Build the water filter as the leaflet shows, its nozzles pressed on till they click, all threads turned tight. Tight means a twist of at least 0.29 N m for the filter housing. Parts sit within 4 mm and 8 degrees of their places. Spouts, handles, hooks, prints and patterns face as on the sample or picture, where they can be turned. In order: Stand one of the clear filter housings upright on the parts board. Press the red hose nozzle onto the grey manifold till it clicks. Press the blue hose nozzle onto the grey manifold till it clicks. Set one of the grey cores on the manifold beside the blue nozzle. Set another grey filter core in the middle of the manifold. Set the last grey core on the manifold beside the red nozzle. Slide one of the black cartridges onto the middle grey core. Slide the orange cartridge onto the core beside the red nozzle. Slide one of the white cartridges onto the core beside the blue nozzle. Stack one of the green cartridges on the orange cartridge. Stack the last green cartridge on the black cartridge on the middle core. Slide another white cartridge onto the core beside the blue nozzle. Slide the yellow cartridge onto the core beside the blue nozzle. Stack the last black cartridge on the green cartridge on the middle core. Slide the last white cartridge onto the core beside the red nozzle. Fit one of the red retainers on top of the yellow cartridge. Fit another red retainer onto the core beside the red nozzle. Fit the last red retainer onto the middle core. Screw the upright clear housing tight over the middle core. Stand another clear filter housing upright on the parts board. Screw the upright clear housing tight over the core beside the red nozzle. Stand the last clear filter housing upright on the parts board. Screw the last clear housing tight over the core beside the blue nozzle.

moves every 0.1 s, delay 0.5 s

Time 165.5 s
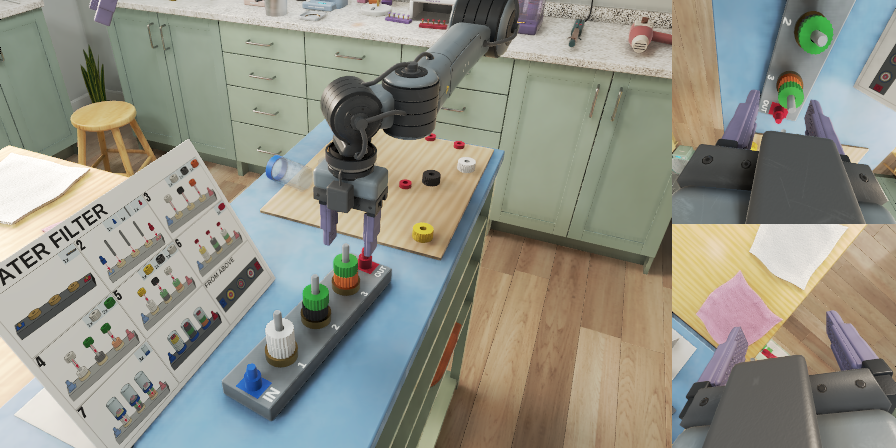C535 R378574534456588480457500590094e474565581 L505628421500600500409500541055e561565490

L532506540e556478510
L530516538e570475486
L524530530
L516541523
L509539511
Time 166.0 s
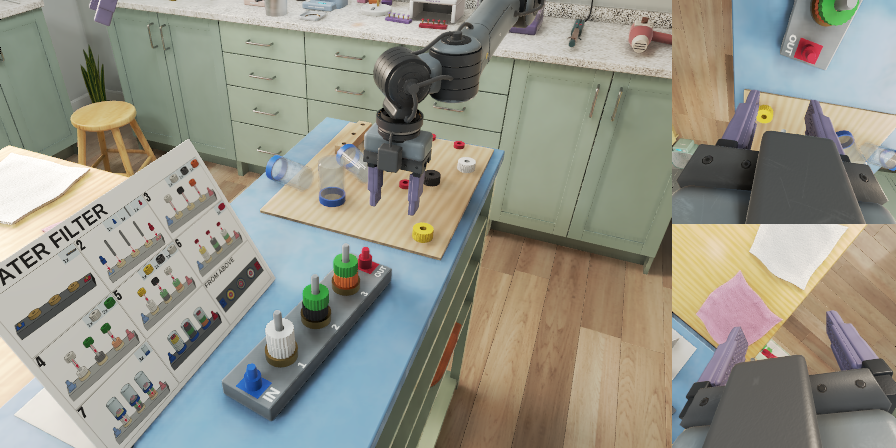C535 R378574534456588480457500590094e474565581 L523626445500600500409500541055e580557511

L504530504
L500517500
L500506499
hold
L501501500
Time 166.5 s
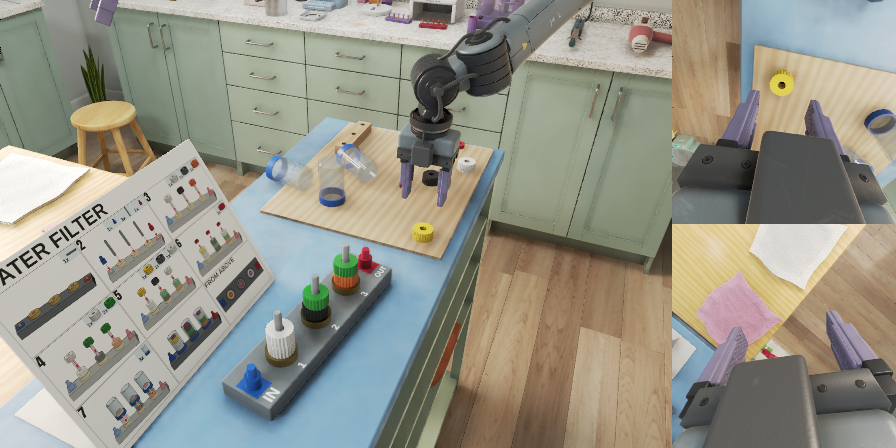C535 R378574534457588480457500590094e474565581 L536638461500600500409500541055e607547498

L500501500
hold
hold
hold
L500511500
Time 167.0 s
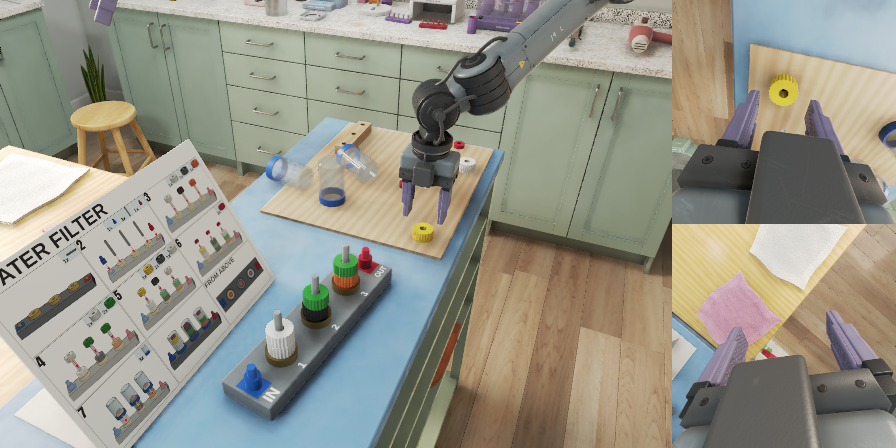C535 R378574534456588480457500590094e474565581 L537646462500600500409500541055e608547492

L500522499
L499524498
L500520499
L500511500500501500500
hold
hold
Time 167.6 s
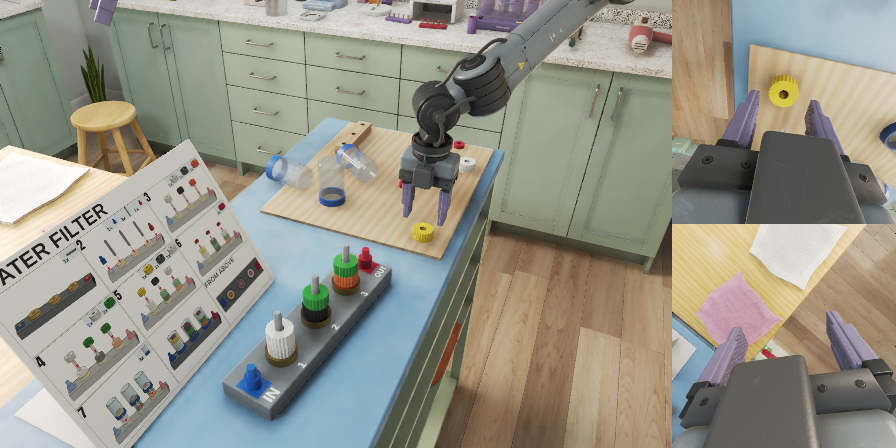C535 R378574534456588480457500590094e474565581 L537649462500600500409500541055e608548491

L500500500500500500477
hold
hold
hold
hold
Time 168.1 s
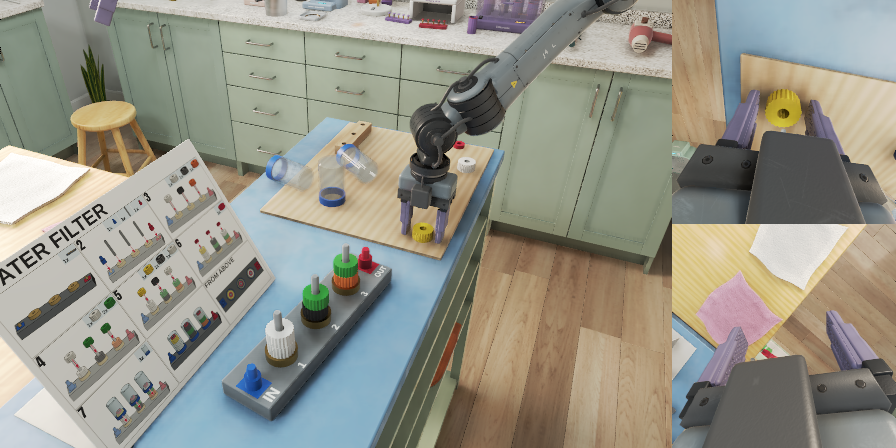C535 R378574534456588480457500590094e474565581 L537657461500600500409500542055e605550488

hold
hold
hold
L500488500
L499474499500500500490
L496462495
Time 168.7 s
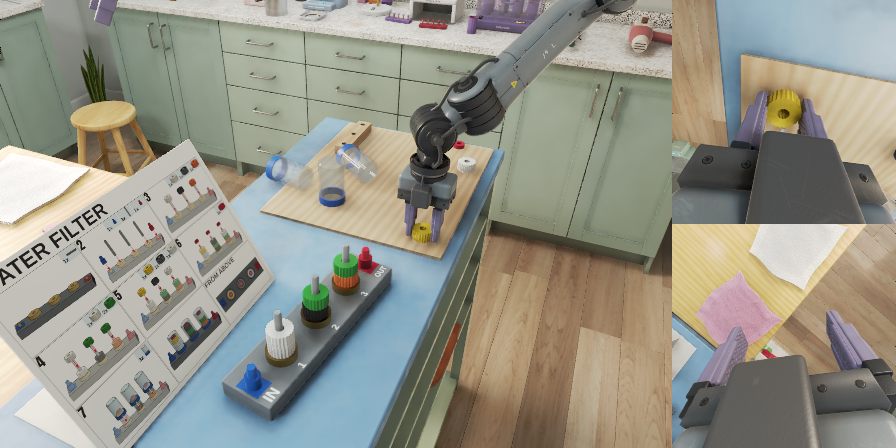C535 R378574534456588480457500590094e474565581 L537657461500600500409500542038e605550488

L492454490
L485454482
L479461473
L473472465
L470481461
L467489459
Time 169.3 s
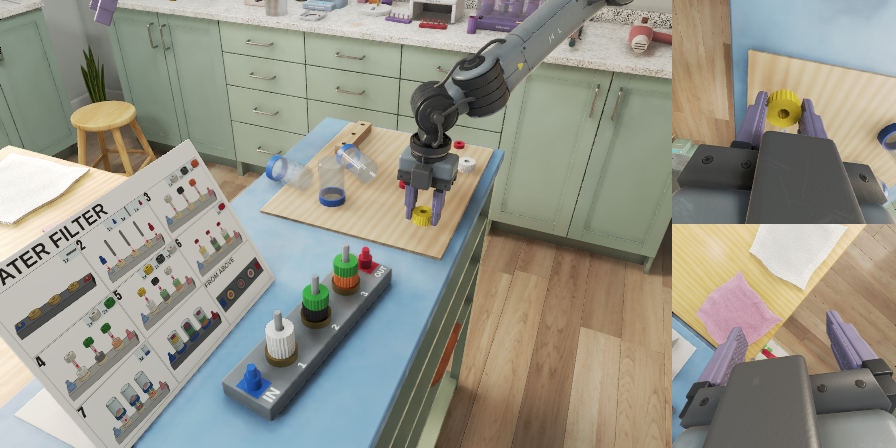C535 R378574534456588480457500590094e474565581 L535641459500600500409500542038e606548496

L466495457
L466497456
L466497457
L466498457
L467498457
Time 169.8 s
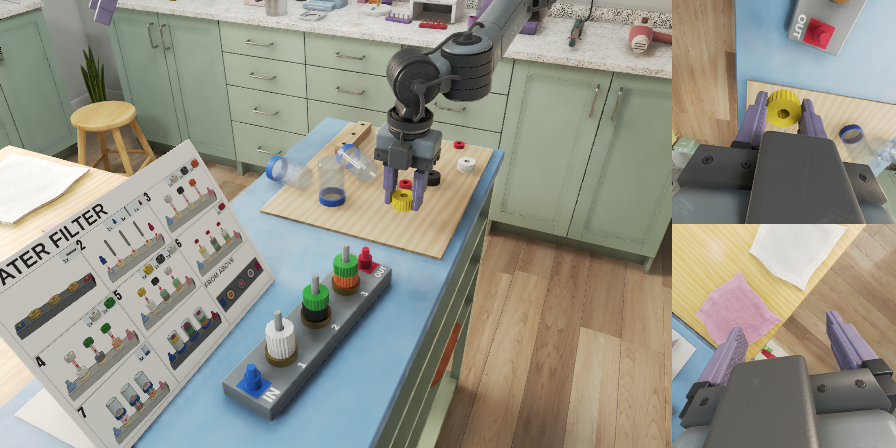C535 R378574534456588480457500590094e474565582 L520627441500600501409499542038e573561506

L467497457
L466497458
L466498458e477491449
L467498457e478486448
L467497457e477482450
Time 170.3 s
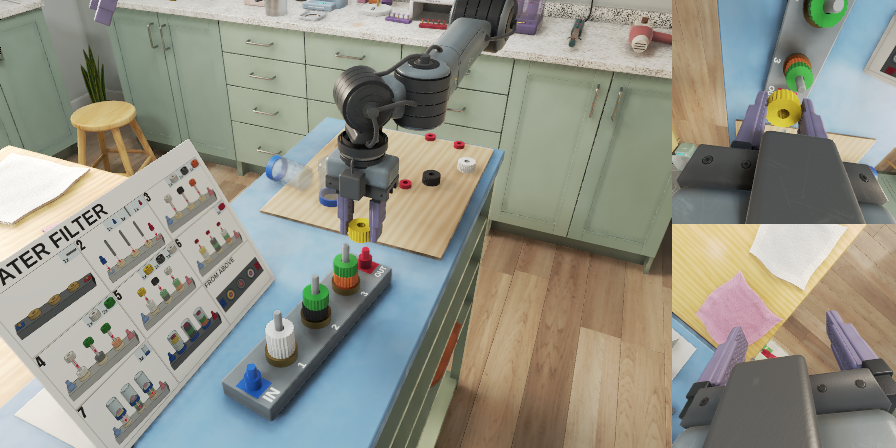C535 R378574534456588480457500590094e474565582 L502626417500600501409500542038e554565483

L468498460e477479453
L476504470
L487509482
L495509494
L498504499
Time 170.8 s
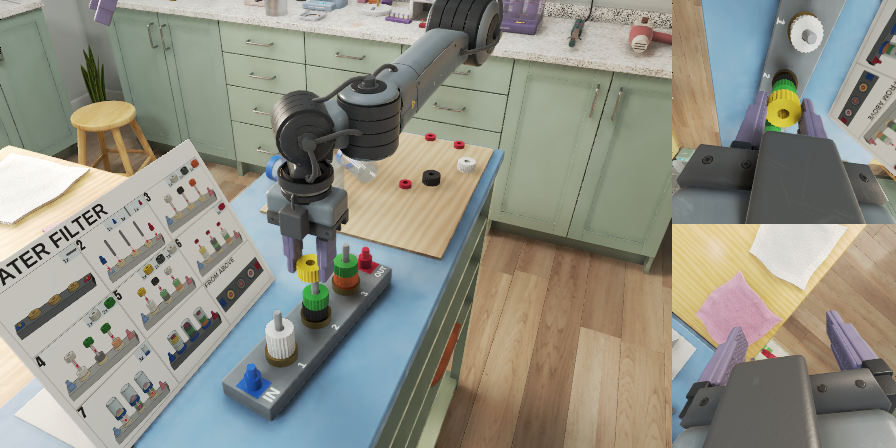C535 R378574534456588480457500590094e474565581 L486625396500600501409500542038e544561461

hold
hold
hold
L500502500
L500505500
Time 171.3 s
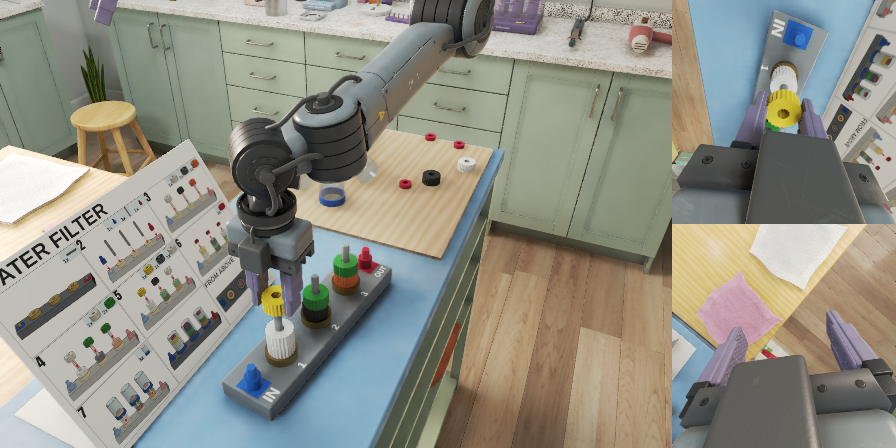C535 R378574534456588480457500590094e474565581 L476628384500600500409500542038e536553444

L500507499
L500509500
L500514500
L501519501
L501517501
L501511501
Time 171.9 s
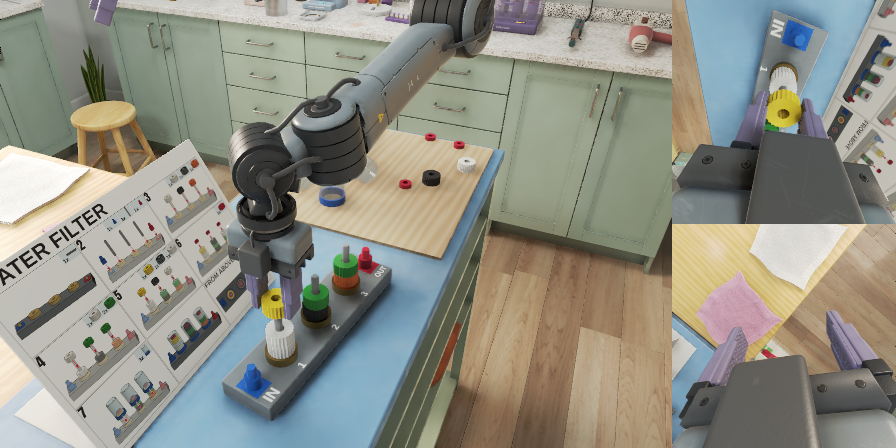C535 R378574534456588480457500590094e474565581 L476630384500600500409500542038e536552444

L501506500
hold
hold
L500501500500500500517
hold
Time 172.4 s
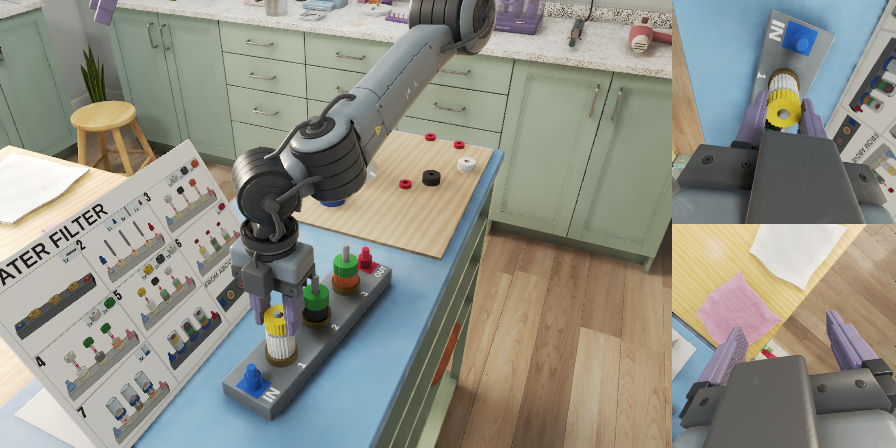C535 R378574534456588480457500590094e474565581 L477638384500600500409500542038e536551442

hold
hold
hold
hold
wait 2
L501488502
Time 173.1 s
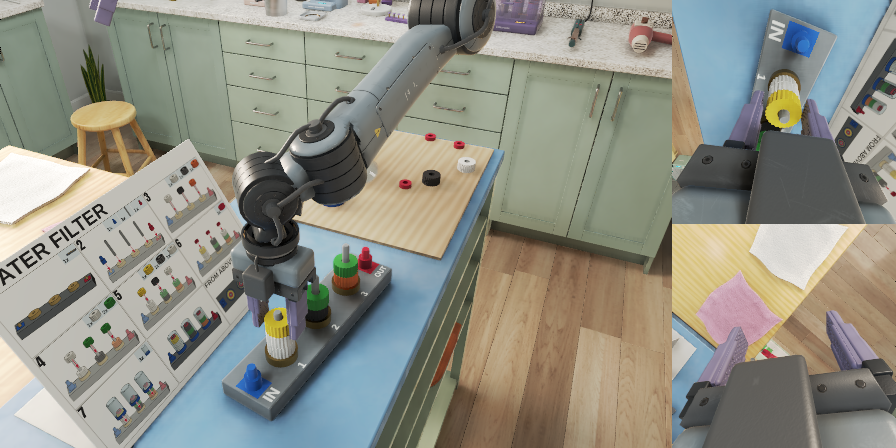C535 R378574534456588480457500590094e474565581 L477638384500600500409500542055e535551441

L503476507
L510474520
L518478535
L526490545
L528501548
L528505549
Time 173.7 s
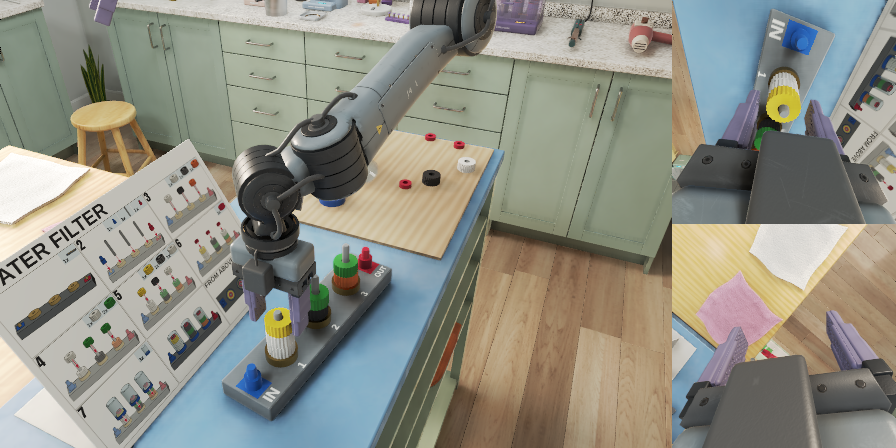C535 R378574534456588480457500590094e474565581 L477633385500600500409500542055e537553444

L527506549
L527506549
L527506550
L527506549
L527506549
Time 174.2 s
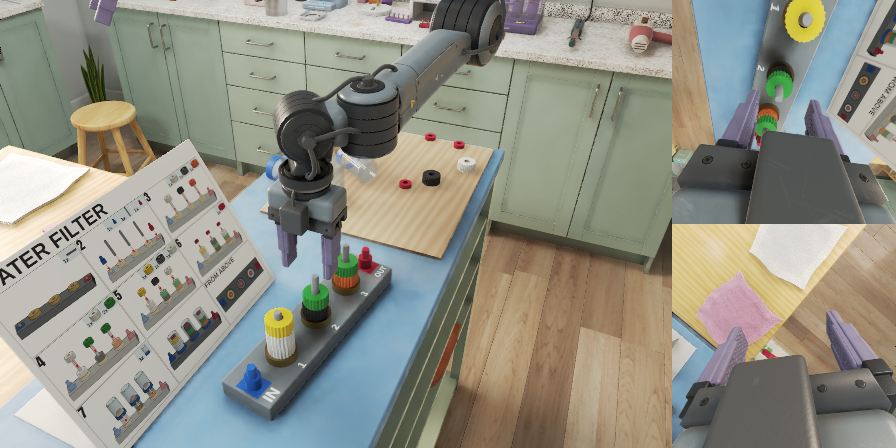C535 R378574534456588480457500590094e474565581 L490628408500600500409500542055e549564470

L527505548500499500500
L527505548e547488516
L527506548
L526506547
L526506548
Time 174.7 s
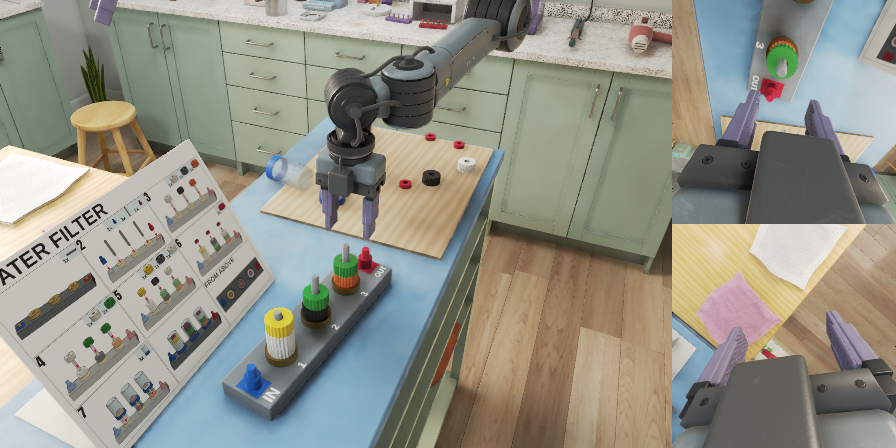C535 R378574534456588480457500590094e474565581 L505631435500600500409500542055e568564492

L526505548
L526505549
L526505549
L526505549
L526505549
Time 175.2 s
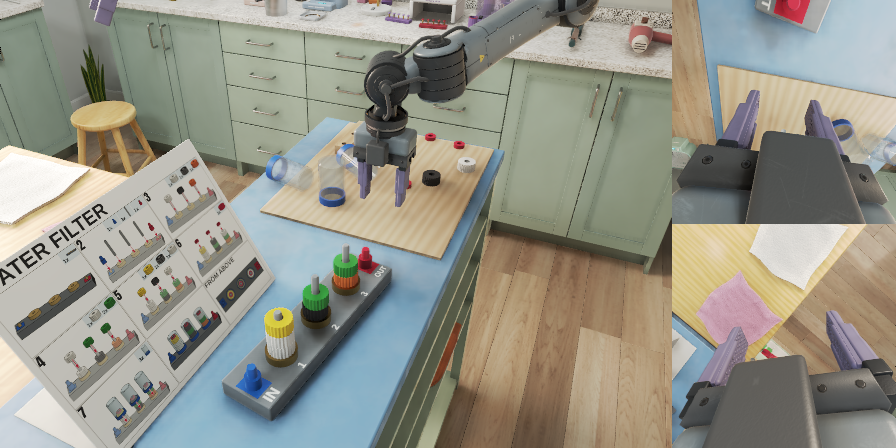C535 R378574534457588480457500590094e474565581 L518633459500600500409500541055e591557495

L527505550
L528506550
L528509549
L526512545
L517518531e491510509
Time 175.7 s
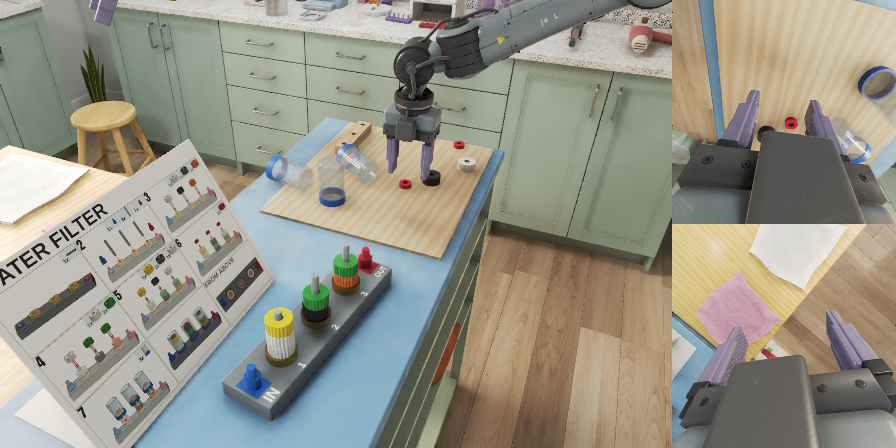C535 R378574534456588480457500590094e474565581 L533636488500600500409500541055e613542468

L508522515
L501515504
L500505501
L500501500
hold
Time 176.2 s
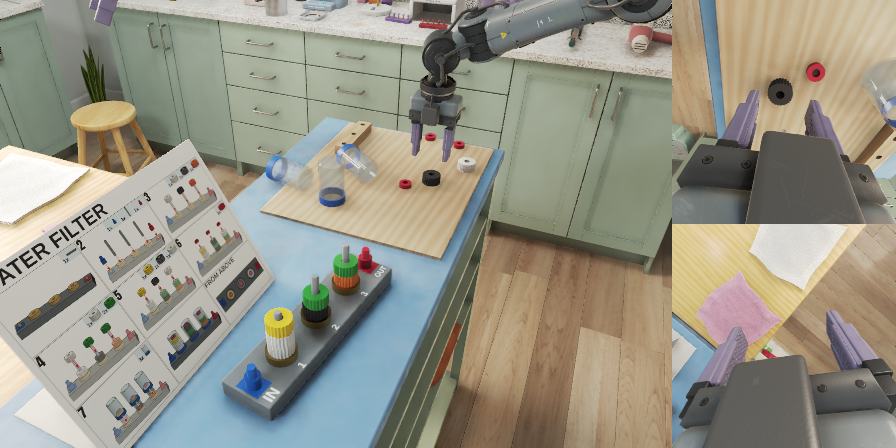C535 R378574534456588480457499590094e474565582 L546641510500600500409500542055e608544461

hold
L500512499
L501523499
L501524499
L500519499
L500511499
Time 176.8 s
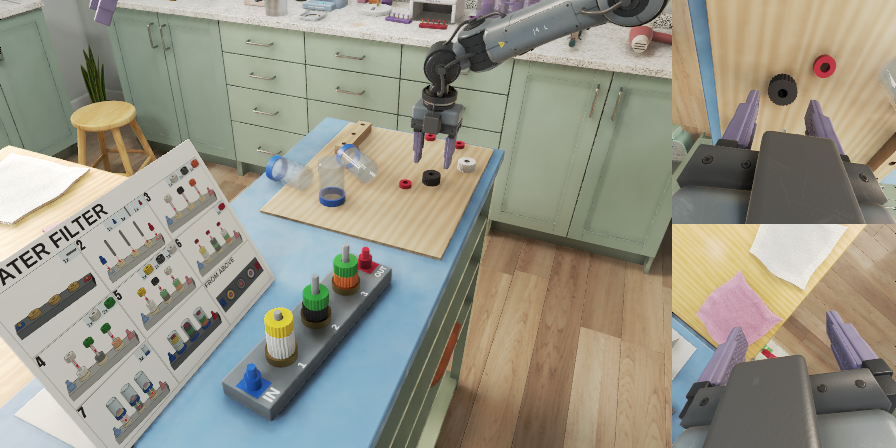C535 R378574534456588480457500590094e474565581 L547647512500600500409500541055e606546464

hold
hold
L500500500500500499477
hold
L500500500500500500500
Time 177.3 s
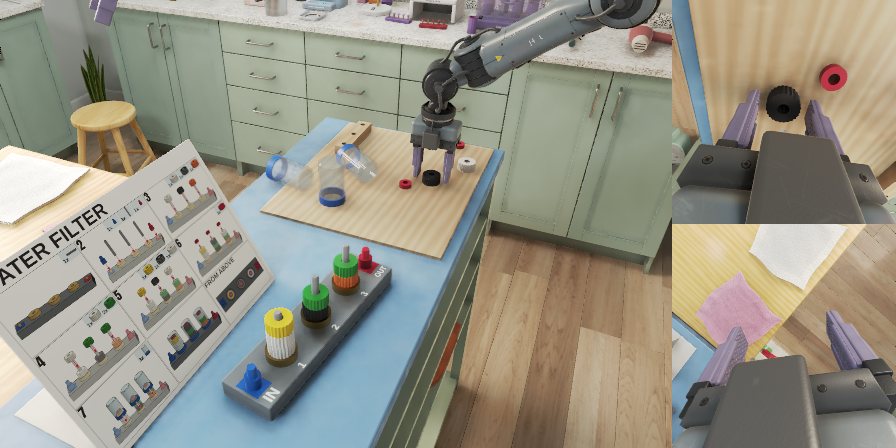C535 R378574534456588480457500590094e474565581 L547657512500600500409500541055e605549468

hold
hold
hold
hold
L500500500500500500490
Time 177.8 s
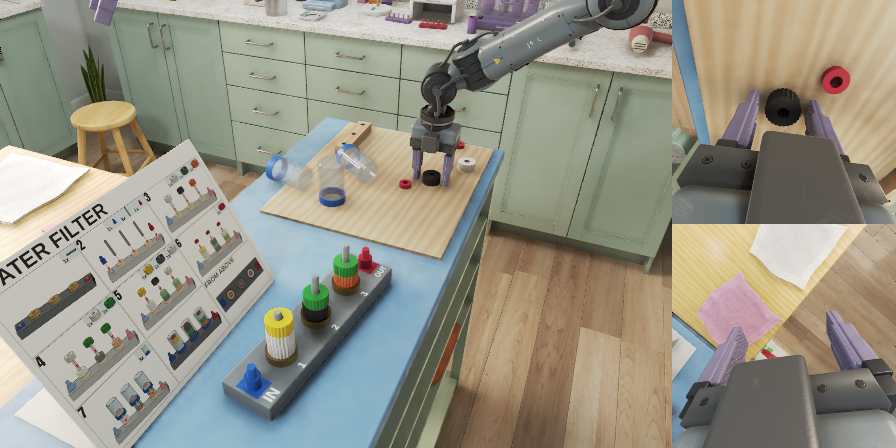C535 R378574534456588480457500590094e474565581 L547657512500600500409500541045e605549469

hold
hold
hold
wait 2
L498490497
L495480491500499500500
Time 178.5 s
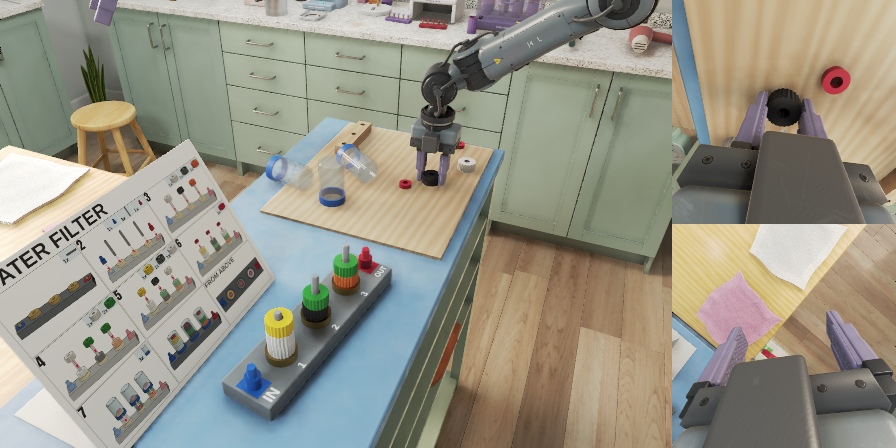C535 R378574534456588480457500590094e474565581 L548657512500600500409500541038e605549469

L489478478500497500500
L481481464500497500500e507491486
L476485457500497500500e506492491
L475487456500496500500e506495501
L476488457500496500500e505499510
L476488456500497500500e501504517
L476488455500497500500e496509525
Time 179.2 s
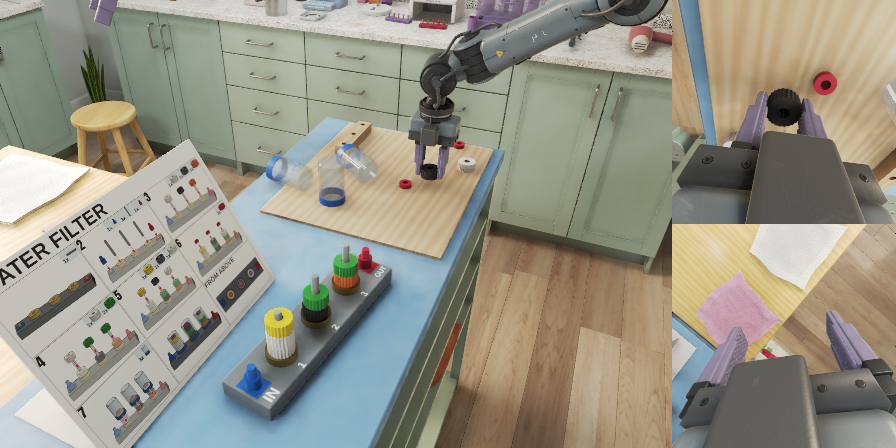C535 R378574534456588480457500590094e474565581 L544649505500600500408500539038e608545464

L476488455500497500500e488515531
L476488455500496500500e479520535
L476487455500496500500e469523535
L476487455500497499500e458525532
L476488454499497499500e449525527
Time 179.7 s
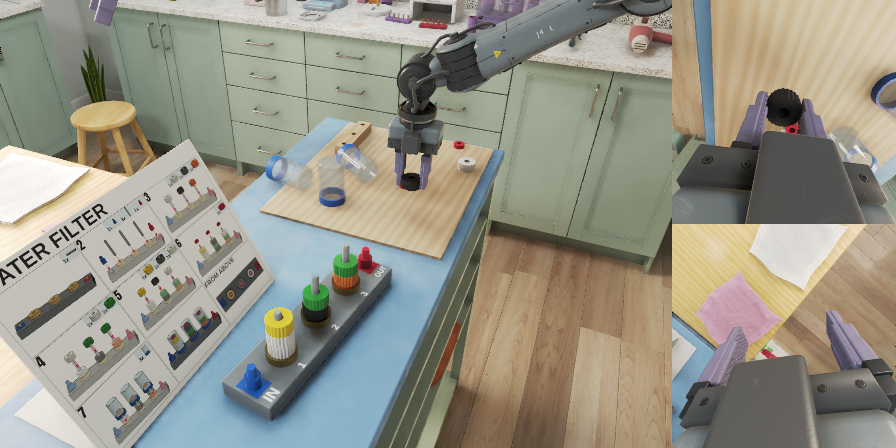C535 R378574534456588480457500590094e474565581 L532643483500600500406500534038e609545467

L476488455499497500500e444522520
L476487455500497500500e442518510
L476487455500496500500e442513500
L476487455499496499500
L476488455499497499500
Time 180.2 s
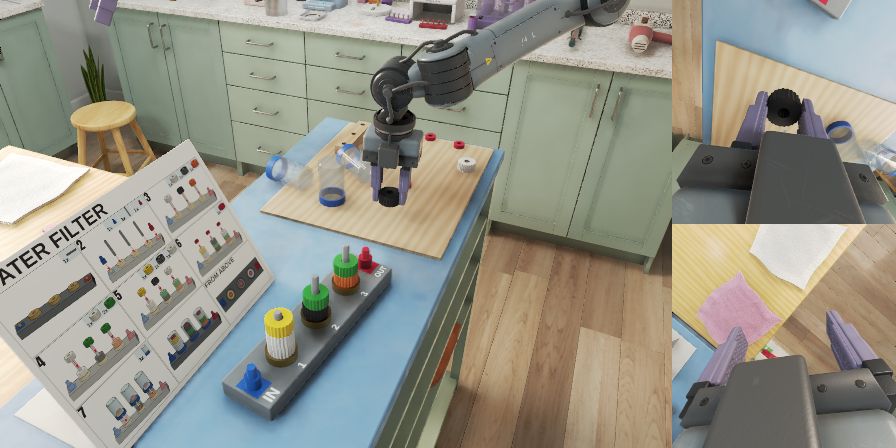C535 R378574534456588480457500590094e474565581 L519636459500600500404500527038e596555486

L476487455500497500500
L476487455500497500500
L476488456499497500500
L476490455499496500500
L478496458499496500500
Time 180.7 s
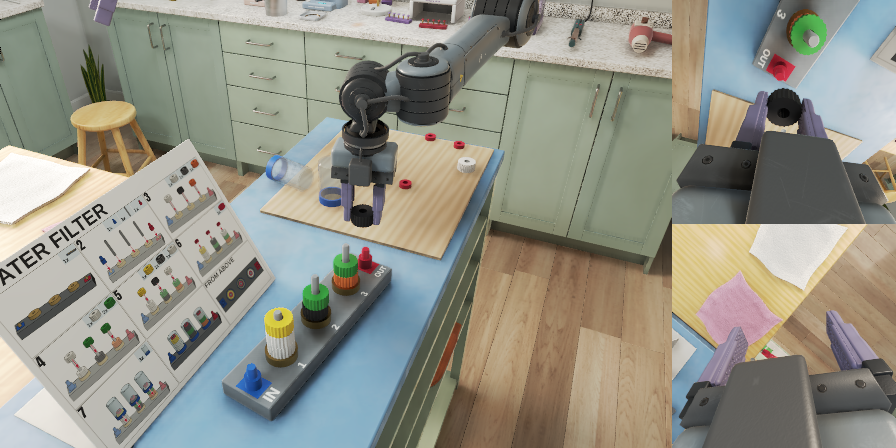C535 R378574534456588480457500590094e474565581 L504629432500600500402500520038e560565487

L485508473
L494517488500499500500
L500515498
L500506500
hold
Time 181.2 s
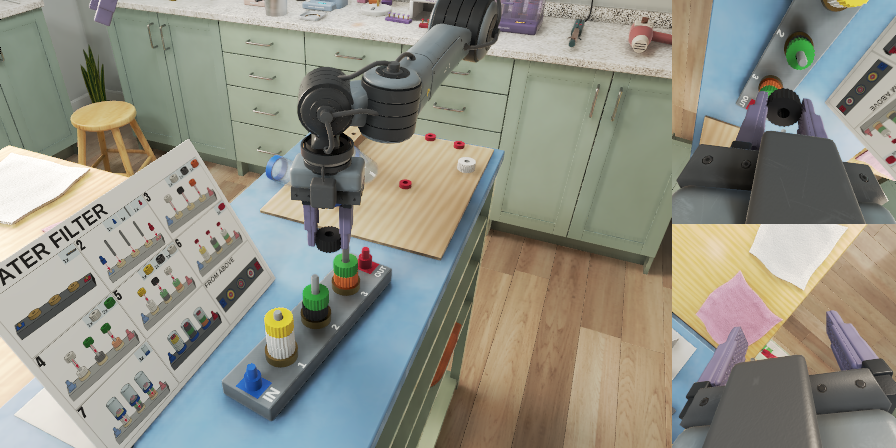C535 R378574534456588480457500590094e474565581 L492623410500600501401500514038e546564473

L500501501
hold
hold
hold
L500501500
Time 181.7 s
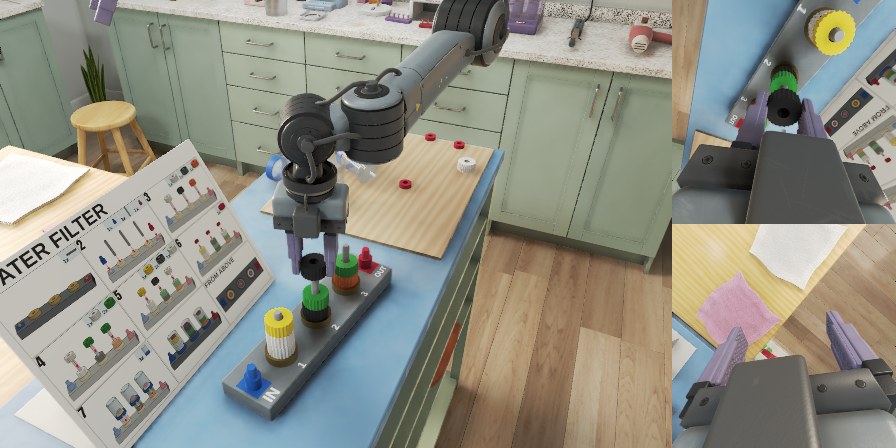C535 R378574534456588480457500590094e474565581 L488628402500600500401500512038e547561461

L501502501
L501505500
L500509500
L499515500
L499519500e509497487
L500516500499500501500e508497489
L500511499
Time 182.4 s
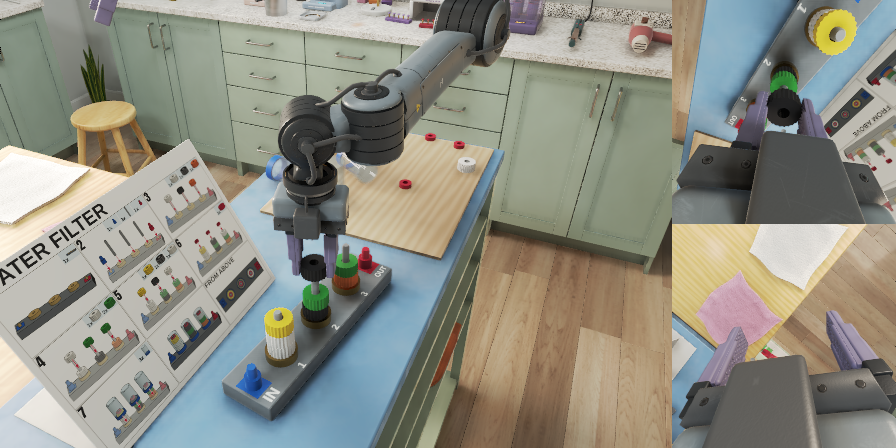C535 R378574534456588480457500590094e474565581 L489629403500600500401500512038e548561461

L500506501
hold
hold
hold
hold
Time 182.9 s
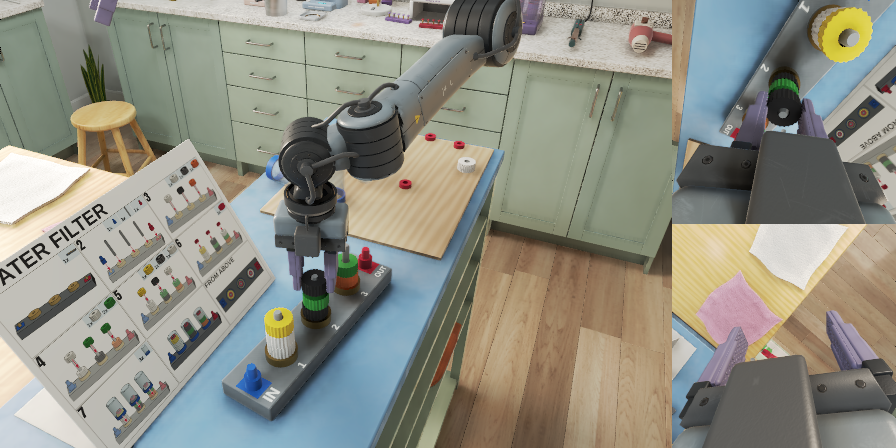C535 R378574534456588480457500590094e474565581 L488636402500600500401500512038e551560456

L500500500500500500517
hold
hold
hold
hold
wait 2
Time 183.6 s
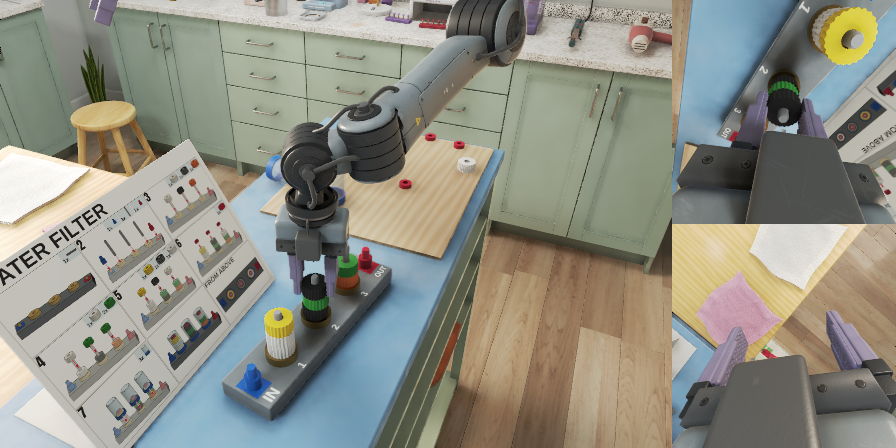C535 R378574534456588480457500590094e474565581 L488638403500600499401500512040e551560456

hold
L501488502501501500500
L503476506501503500500
L511474519500505500500
L521480533500506500500
L529492542500506499500
L531502545500506499500
L532506546500506499500
